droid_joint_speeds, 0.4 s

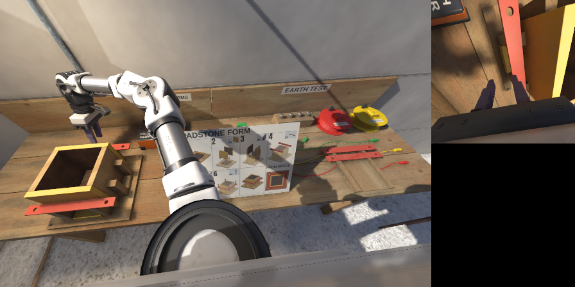R joints -11 100 -107 56 -54 82 153, 709 440 144, -27 14 -95, -96 1 27, 35. Torso joints 664. Base. Camera 244 -9 647, 60 -7 -80, -11 -99 0

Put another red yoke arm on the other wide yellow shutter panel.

[0.00, -0.06, -0.03, 0.01, -0.03, -0.07, -0.01, 0.68, 0.000, 0.000, 0.000, 0.000]
